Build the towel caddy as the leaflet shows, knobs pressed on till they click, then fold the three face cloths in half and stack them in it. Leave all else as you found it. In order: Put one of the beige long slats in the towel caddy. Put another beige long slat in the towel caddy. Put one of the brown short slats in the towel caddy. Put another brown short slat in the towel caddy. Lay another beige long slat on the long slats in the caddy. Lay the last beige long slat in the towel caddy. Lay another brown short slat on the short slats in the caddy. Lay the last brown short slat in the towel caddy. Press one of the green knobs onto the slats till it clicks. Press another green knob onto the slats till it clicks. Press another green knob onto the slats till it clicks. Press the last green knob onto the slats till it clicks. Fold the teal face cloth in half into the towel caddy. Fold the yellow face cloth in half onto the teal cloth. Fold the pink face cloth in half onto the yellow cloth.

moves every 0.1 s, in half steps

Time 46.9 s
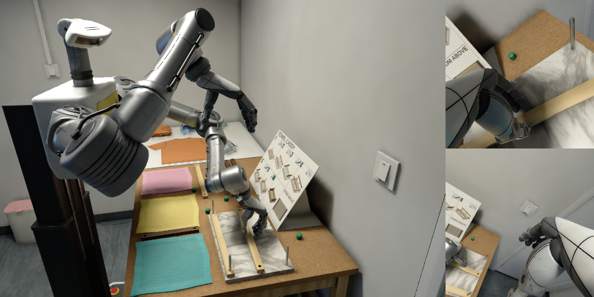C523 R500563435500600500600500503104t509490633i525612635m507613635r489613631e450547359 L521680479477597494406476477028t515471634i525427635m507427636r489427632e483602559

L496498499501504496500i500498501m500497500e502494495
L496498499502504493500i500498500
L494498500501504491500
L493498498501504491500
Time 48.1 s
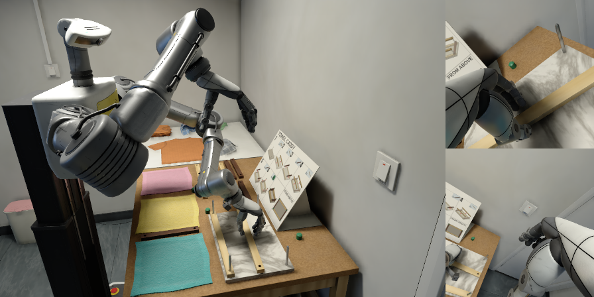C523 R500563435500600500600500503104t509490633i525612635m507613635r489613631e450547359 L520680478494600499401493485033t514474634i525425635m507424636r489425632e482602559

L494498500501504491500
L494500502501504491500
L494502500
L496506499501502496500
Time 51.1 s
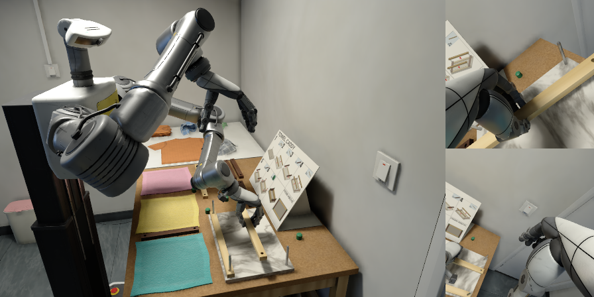C523 R500563435500600500600500503104t509490633i525612635m507613635r489613631e450547359 L519670477500600500401500488019t516466634i524431635m506431634r489432631e485596561

L517426505t500480493e513454508
L533438510t500481493e511460507
L551462514501500497500t500481494e508470504
L558486516t500481494
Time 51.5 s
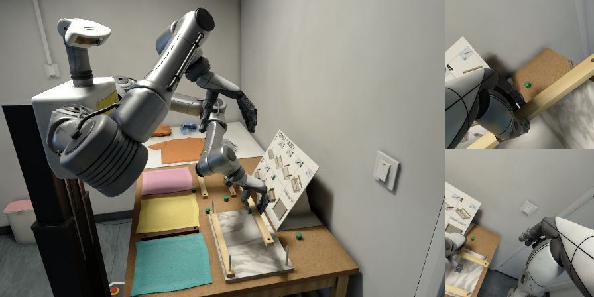C523 R500563435500600500600500503104t509490633i525612635m507613635r489613631e450547359 L526657479500600500401500488019t516466634i524431635m507431634r489432631e487588562

L556498514t500481494
L547502513499500496500t500481494
L536506511t499481494
L527512510t499481494
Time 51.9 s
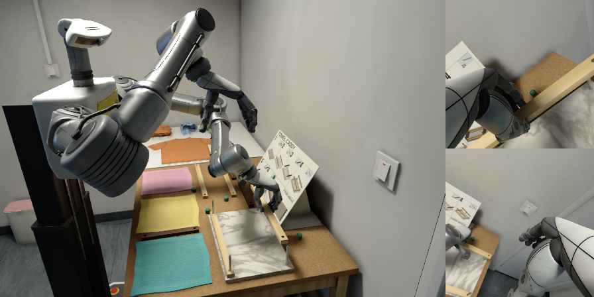C523 R500563435500600500600500503104t509490633i525612635m507613635r489613631e450547359 L536658481501600500401502488019t516466634i524431635m507431634r489432631e487588563

L522516507t499481494
L513516506t499482494
L505514502t499482494
L501508502t499482494r500502499
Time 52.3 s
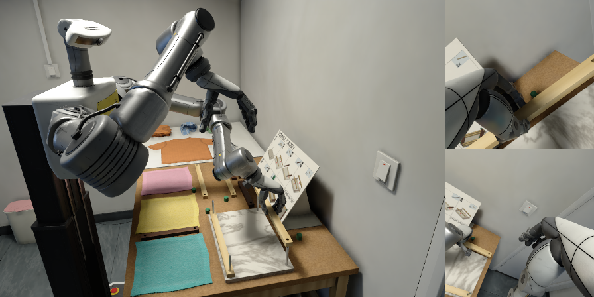C523 R500563435500600500600500503104t509490633i525612635m507613635r489613631e449547359 L540661482502600500401502488019t516466634i524431635m507431634r489432631e486590562

Lt499482494
L497498503t499482494
Lt499482494
Lt498482494r500502500
Lt498482494
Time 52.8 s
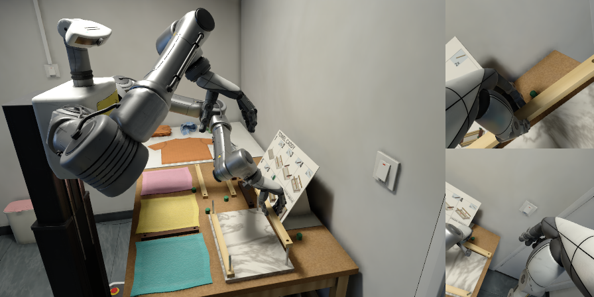C523 R500563435500600500600500503104t509490633i525612635m507613635r489613631e449547359 L540662482502600500401502488019t516466634i524431635m507431634r489432631e486590562

L498500501500498500500t498482494
L498502501498498501500t498482494r500503499e502498493
L497502503499498503500t498482494i499510497
L498500505499498503500t498482494
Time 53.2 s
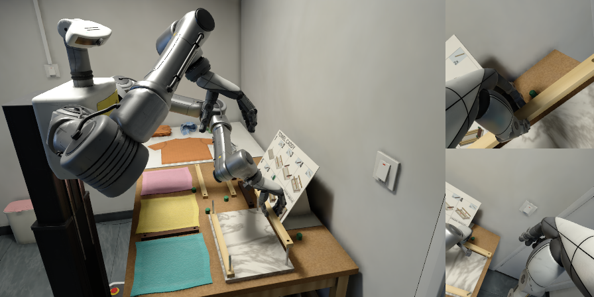C523 R500563435500600500600500503104t509490633i525612635m507613635r489613631e450548359 L540663482501600500401501487019t516466634i524431635m507431634r489432631e487590562

L499500503t498482494
L498500501498500501500t498482494
Lt498482494
Lt498482494
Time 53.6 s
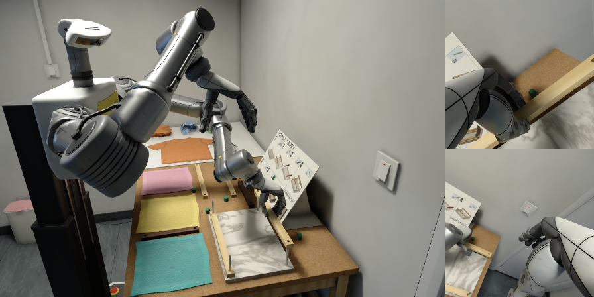C523 R500563435500600500600500503104t509490633i525612635m507613635r489613631e450548359 L540663482500600499401500486019t516466634i524431635m507431634r489432631e486590562

Lt498482494
Lt497482494
L499498503t497482494
Lt497482494
L499500503501500502500t497482494
Lt497482494
L498500501t497482494m500504499
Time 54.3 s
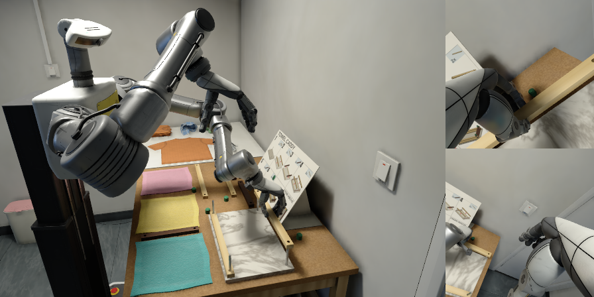C523 R500563435500600500600500503104t509490633i525612635m507613635r489613631e450548359 L540664482499600499401499486019t516466634i524431635m507431634r489432631e486590562

L498502501t497482494
Lt497482494
L497502503t497482494
L497502503t496483494
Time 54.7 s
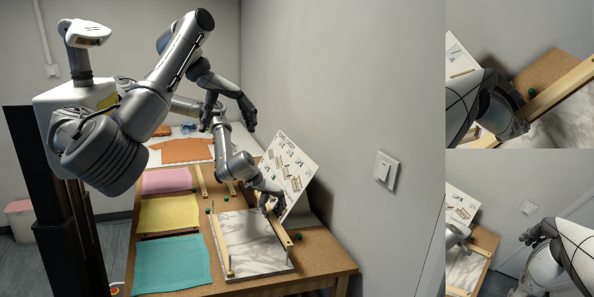C523 R500563435500600500600500503104t509490633i525612635m507613635r489613631e450548359 L540665482499600499401499486019t516466634i524431635m507431635r489432631e486591561

L497504503t496483494
Lt496483494i500510497
L498500501t496482494
Lt496481494i499511497m500505498
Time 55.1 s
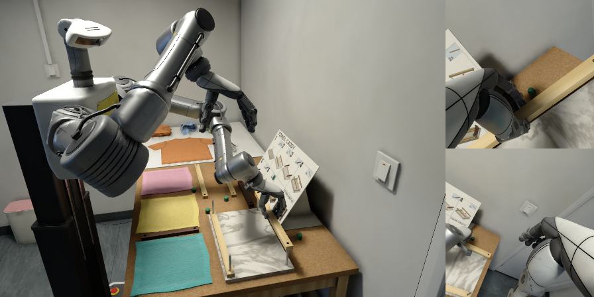C523 R500563435500600500600500503104t509490633i525612635m507613635r489613631e450548359 L540665482499600499401499486019t516466634i526431635m507431635r489432631e486591561

Lt496481494
Lt496481494
L497500503t496482494i499510497
L497504503t496482494
L499508503t496483495i499509497
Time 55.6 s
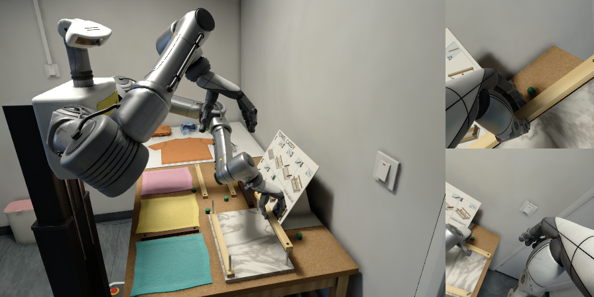C523 R500563435500600500600500503104t509490633i525612635m507613635r489613631e450548359 L540666482499600499401499486019t516467634i525431635m507431635r489432631e486592561

L498512501t496483495m499504499
L496514501t496483495
L496516501t496483494r500502500
L499518503t496483494
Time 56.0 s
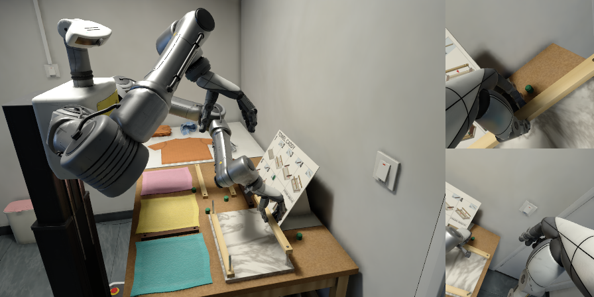C523 R500563435500600500600500503104t509490633i525612635m507613635r489613631e450548359 L540670482499600499401499486019t516467634i525431635m506431635r489432631e485594561

L499518503t495484494
L496518501t495484495r500503499
L496518501t496482494i499510497m500505498r500504499
L499518503t496480493i499511496
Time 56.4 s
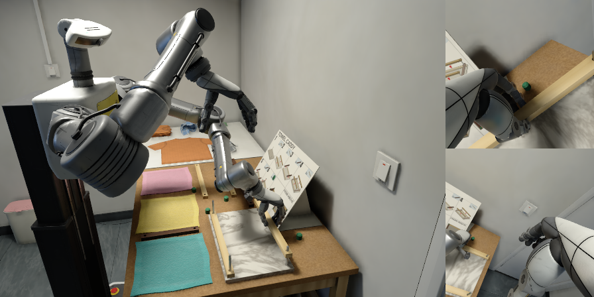C523 R500563435500600500600500503104t509490633i525612635m507613635r489613631e450548359 L540674482499600499401499486019t516467634i525431635m506431635r489432632e484597560

L499518503t496479493e495510493
L497518503t496478493i498512496m500506498e497506492
L496518501t496477492r500504499
L496518501t496477492i498513496
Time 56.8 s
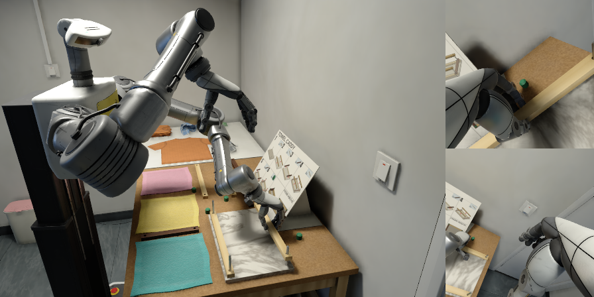C523 R500563435500600500600500503104t509490633i525612635m507613635r489613631e450547359 L540678482499600499401499486019t516466634i525431635m506432635r489432632e484598559

L497520503t496477492
L499516503t496478492i499512496
L498514501t496479493
L499510503t495479493i499511497
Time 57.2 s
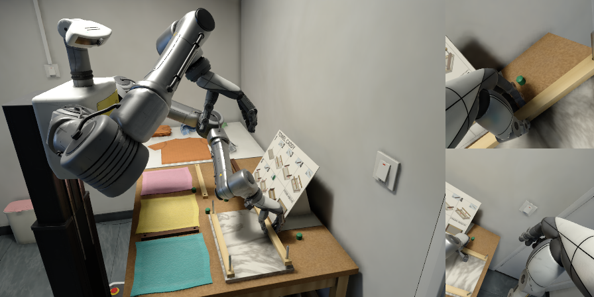C523 R500563435500600500600500503104t509490633i525612635m507613635r489613631e450547359 L540682482499600499401499486019t516467634i525431635m506432635r489432632e483601558

L497508503t495480493
Lt495480494m500505498
Lt495481494i498510497
Lt495482494
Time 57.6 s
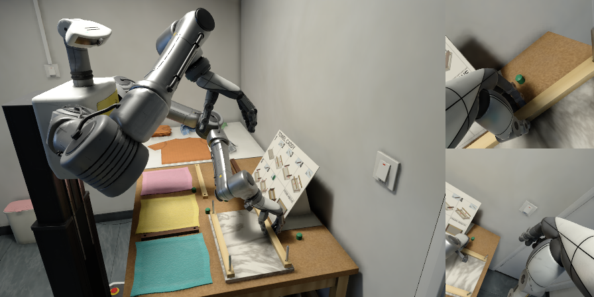C523 R500563435500600500600500503104t509490633i525612635m507613635r489613631e450547359 L540683482499600499401499486019t516467634i525431635m507432635r489433632e482602557

L498498501t494483494i499509497m500504498
Lt494484495
Lt497492498i500504499m500502499r500502499
Lt500499500i499500500m500500501r500499500
Lt500500499i499499500m500499500
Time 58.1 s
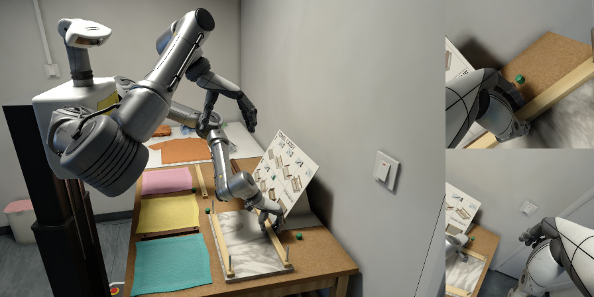C523 R500563435500600500600500503104t509490633i525612635m507613635r489613631e450547359 L540683482499600499401499486021t516468634i525431635m507431635r489432631e482602557

Lt500500499i500499500m500499500r500499500
Lt500501500i500499500m500499500r500499500
Li500499500m500499500r500498500
Lt500503500i500497500m500497500r500496500
Lr500497500
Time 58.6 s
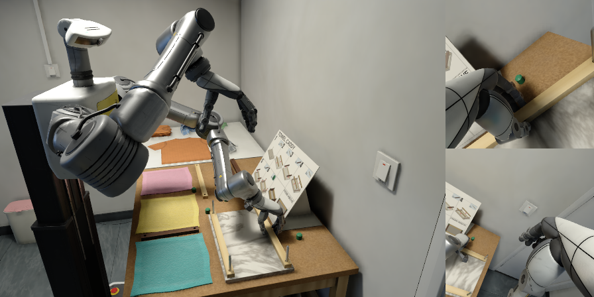C523 R500563435500600500600500503104t509490633i525612635m507613635r489613631e450547359 L540683482499600499401499486027t515471634i525428635m507428635r488429632e482602557

Lr500496500
Lt500501500m500498500r500497500
hold
hold
L497486503i500499500
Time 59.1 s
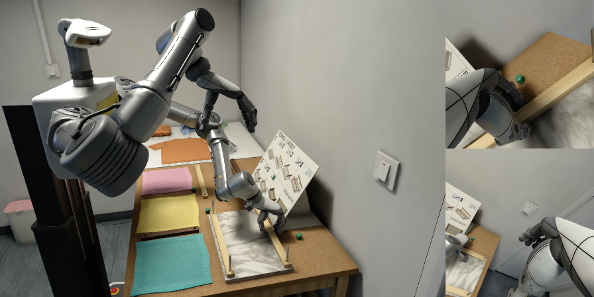C523 R500563435500600500600500503104t509490633i525612635m507613635r489613631e450547359 L540683482499600499401499486030t515472634i525427635m507426635r488425632e482602557

L496470501
L496454501e511472507
L496442501e513464508
L497428503e513460512
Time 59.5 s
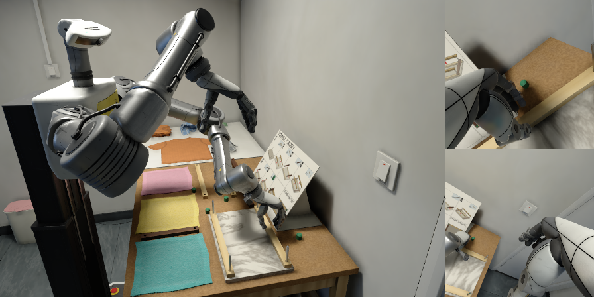C523 R500563435500600500600500503104t509490633i525612635m507613635r489613631e450548359 L539675482499600499401499486031t515472634i525426635m507426635r488425632e484597560

L495418504e514454514
L493414515e513448525
L487416530e509450539
L481436555e502464559
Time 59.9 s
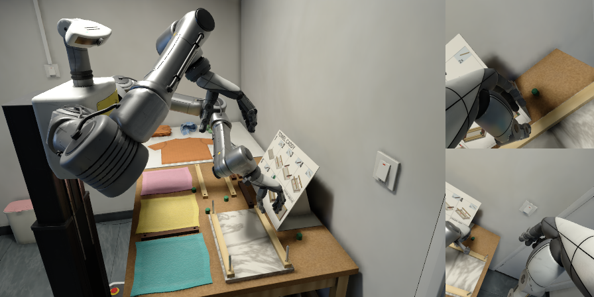C523 R500563435500600500600500503104t509490633i525612635m507613635r489613631e449547359 L538658484500600499401500486031t515472634i525426635m507426635r488425632e487587566

L476460576500498500500e494474574
L472484590e486486581
L471496593e480492583
L471500593503498501500e475496581
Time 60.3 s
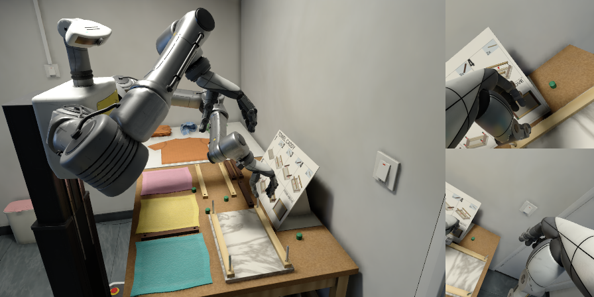C523 R500563435500600500600500503104t509490633i525612635m507613635r489613631e449547359 L533653501500600499401500486031t515472634i525426635m507426635r488425632e484583583

L471500593e472496578
L471500593500498500500e468490579
L471500593500498500500
L471500593
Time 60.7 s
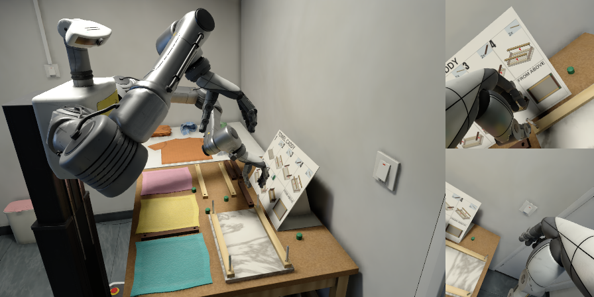C523 R500563435500600500600500503104t509490633i525612635m507613635r489613631e449548359 L528653520501600499401501484031t515472634i525426635m507426635r488425632e477581600

L473500592501498502500
L475500591e455482571
L477502593500496500500e452482568
L479502592e449484565
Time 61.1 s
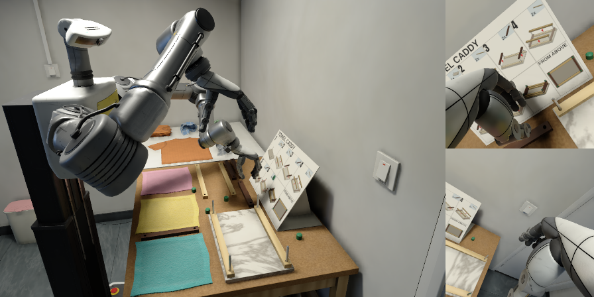C523 R500563435500600500600500503104t509490633i525612635m507613635r489613631e449547359 L523653538501600499402501483031t515472634i525426635m507426635r488425632e468578616

L483506595e444484564
L489506595e446480557
L491508596
L493506594
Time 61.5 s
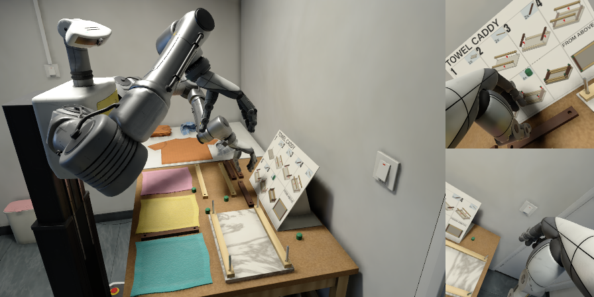C523 R500563435500600500600500503104t509490633i525612635m507613635r489613631e449548359 L521655558501600499402500482031t515472634i525426635m507426635r488425632e456575629

L493506594
L491506594e444478541
L491506594e449474535
L492506592
